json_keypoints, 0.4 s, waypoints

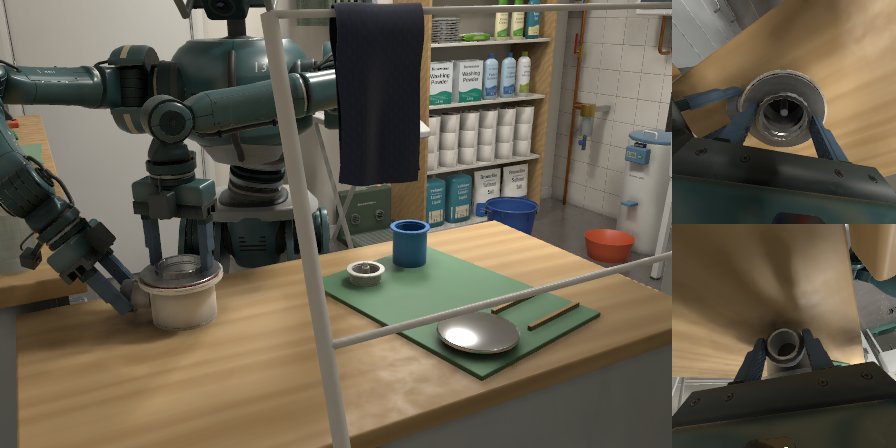R 517 -126 35, -1 59 -81, -100 -1 0, 50. L 512 -42 92, 0 0 -100, 29 96 -1, 73. Base. Camera 1381 179 444, -94 1 -33, 2 100 -2
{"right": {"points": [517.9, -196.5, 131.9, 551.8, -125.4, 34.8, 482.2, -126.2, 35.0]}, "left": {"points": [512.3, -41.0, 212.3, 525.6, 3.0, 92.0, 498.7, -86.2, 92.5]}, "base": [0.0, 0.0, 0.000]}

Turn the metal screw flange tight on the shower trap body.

{"right": {"points": [518.6, -196.0, 132.0, 545.8, -124.5, 34.9, 486.1, -126.7, 34.9]}, "left": {"points": [511.6, -41.4, 212.2, 530.6, 8.7, 91.6, 492.3, -94.5, 93.0]}, "base": [-0.1, 0.0, 0.000]}
